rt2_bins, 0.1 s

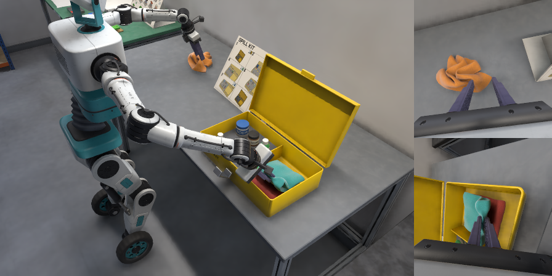R 395 -708 82, 58 1 -81, -81 -1 -58, 10. L 683 201 98, 34 -3 -94, -9 -100 0, 54. Base. Camera -256 -1285 994, 42 63 -65, 83 -56 -1

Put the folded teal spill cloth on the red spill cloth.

0 128 128 127 127 130 128 242 128 128 128 128 128 128 148 128 128 128
